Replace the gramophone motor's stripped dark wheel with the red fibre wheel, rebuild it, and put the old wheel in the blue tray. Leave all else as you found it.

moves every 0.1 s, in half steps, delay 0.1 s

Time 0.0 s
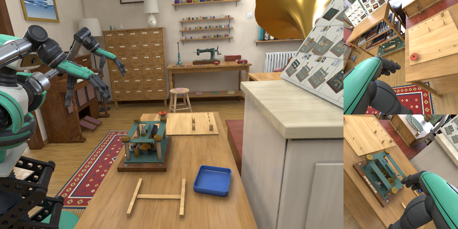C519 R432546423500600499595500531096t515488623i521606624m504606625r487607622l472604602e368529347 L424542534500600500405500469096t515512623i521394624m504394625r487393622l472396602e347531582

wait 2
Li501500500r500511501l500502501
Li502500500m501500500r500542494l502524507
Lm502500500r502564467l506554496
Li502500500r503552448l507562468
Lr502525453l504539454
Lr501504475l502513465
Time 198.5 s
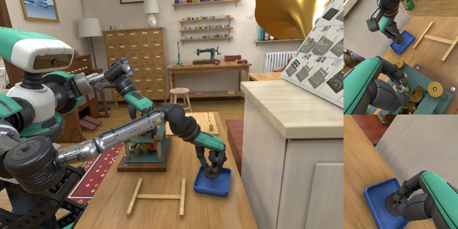C519 R525597393504600492596499526004t516538625i524556625m507557626r490543556l478541551e424563356 L472577433501600499413502549025t515473625i524434626m506432626r490458557l478460553e439536530

R500510500
R497508499 Lr500502503l501501504
R500506500 Lr500502503l500500502
R500504500 Lr500501503
Lr500500502l500500501
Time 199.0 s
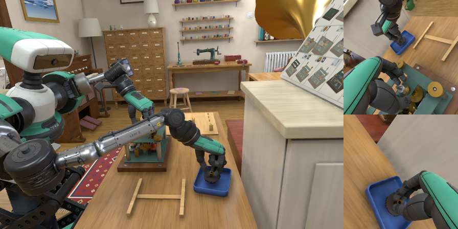C519 R525600393504600491596498526004t516538625i524556625m507558626r490543556l478541551e423564356 L472576433501600499413502549030t514476625i524431626m506431626r490461564l478461559e439536530

hold
Rt500515495 Lr500499501
Rt500511496i499495498m499493497 Lt501501500i500499500r500499501
Rt500504499i500498499m500498499
Rt500499500i500501500m500501500
Rt500499500i500502500
R500502500t500498500i500502500m500502500
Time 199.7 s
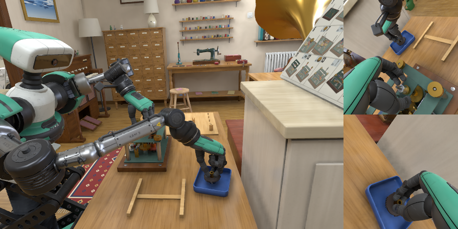C519 R525600393504600491596499526007t516536625i524557625m507559626r490543556l478541551e423564356 L472577433501600499413502549031t515477625i524430626m506431626r490460566l479461560e439536530

Rt500498500i500502500m500503500
Rt500493500i500506500m500506500r500499501l500499501
Rt500488499i500512500m500511499r500499502l500499504
Rt499487499i500513500m500510499r500498506l500499503
Rt499490498i499511500r500499504l501499506
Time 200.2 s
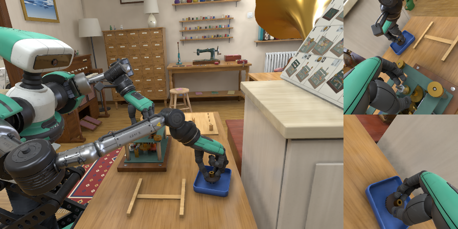C519 R525600393504600491596499527030t515525624i524570625m507570625r490541560l478540554e423564356 L472577433501600499413502549031t515477625i524430626m506431626r490460566l479461560e439536530

R500498500t499497499i499504500m500499500r500498504 L500498500
R498490501t500503500i500499500m500498500r500499505l501499505 L500490500
R498482501i500496500m500496500 L500482500
R498466501i500496500 L500466500
R496452501t500500501i500501500m500499500 L498450501
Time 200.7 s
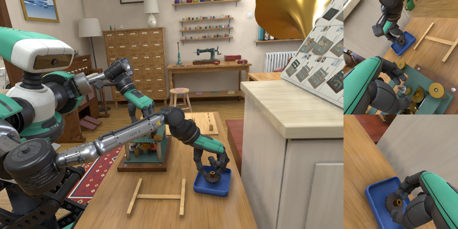C519 R525596393504600491596498526027t515526624i523569625m507567625r490540565l479539560e423563356 L473572433502600499413502549031t515477625i524430626m506431626r490460566l479461560e438535530

R486430502t500507499i500498500m499497499r500501500l500500499 L496440508e490472503
R473418502t500501500m499500500r500500501 L495440518
R467410502t500504499i500498500m500498500e491462486 L490454541
R468418504t500497500i500499500m500501500e492464488 L485468564
R472430505i500499500m500501500l500500501 L480478587
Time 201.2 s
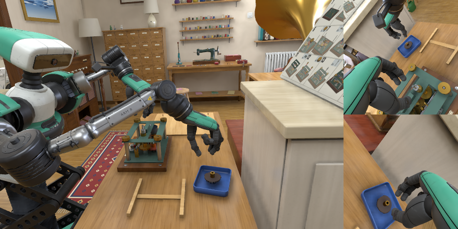C519 R518576393504600491596498526023t515528624i523568625m506566625r490540566l479539559e422555354 L470560443502600499413502549031t515477625i524430626m506431626r490460566l479461560e435531536

R478446503 L478482600501500502500
R486468502 L476482602e451512583
R490486501 L477484596e448512578
L480490580e451512564
R497498499 L485500564
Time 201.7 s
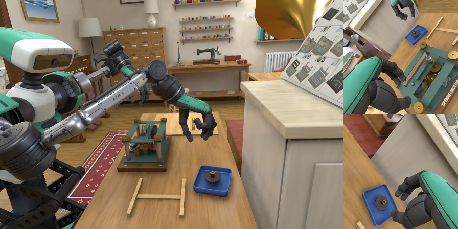C519 R515570394504600491597498526025t515526624i523567625m506567625r490540566l478539560e421552353 L465557465502600499413502549031t515477625i524430626m506431626r490460566l479461560e423534556

L492510540501500504500
L496516520
L498512507
hold
L500500500
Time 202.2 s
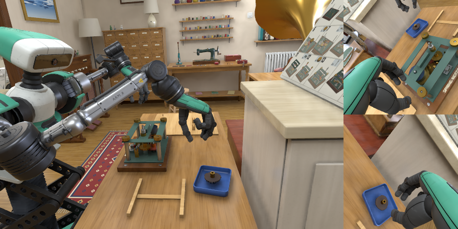C519 R515570393504600491597499526025t515526624i523567625m506567625r490540566l478539560e421552353 L464559471500600499413500549031t515477625i524430626m506431626r490460566l479461560e419537561

hold
hold
hold
hold
hold
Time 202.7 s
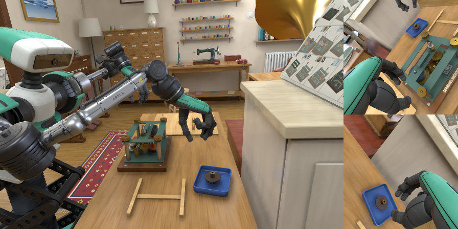C519 R515570394504600491597499526025t515526624i523567625m506567625r490540566l478539560e421552353 L464559471500600499413500549031t515477625i524430626m506431626r490460566l479461560e419537561

hold
hold
hold
hold
hold
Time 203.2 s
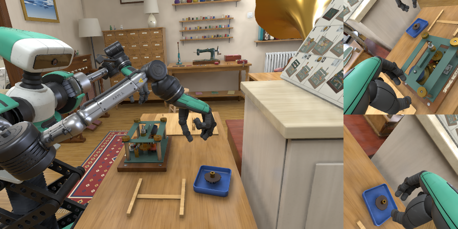C519 R515570394504600491596499526025t515526624i523567625m506567625r490540566l478539560e421552353 L464559471500600499413500549031t515477625i524430626m506431626r490460566l479461560e419537561

done
